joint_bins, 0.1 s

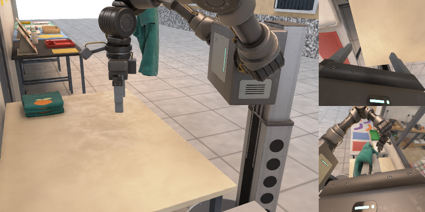R joints 126 28 -74 92 -39 44 -94, 435 28 638, -8 90 -43, 88 26 38, 5. L joints -41 141 47 99 -76 34 140, 508 377 312, 0 0 -100, 0 -100 0, 110. Torso joints 709. Base. Camera 458 1121 583, -7 -93 -36, -100 7 1

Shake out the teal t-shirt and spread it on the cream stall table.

112 135 128 152 134 110 126 0 128 127 128 129 128 128 128 255 128 128 128 128
